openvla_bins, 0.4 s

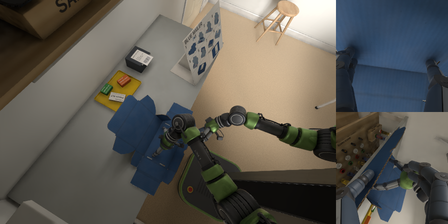R 127 136 764, -83 56 -4, 10 8 -99, 64, tips 0 -43 145, 12 38 146, -12 38 146. L -42 155 800, -35 23 91, -38 85 -37, 126, tips 0 75 146, 12 -75 146, -12 -74 147. Base. Camera 1617, 9 -38 -92

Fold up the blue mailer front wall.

109 116 125 134 119 130 113 128 131 128 128 128 128 128 128 128 128 128 128 128 128 128 238 128 128 128 128 130 129 128 128 128 128 128 128
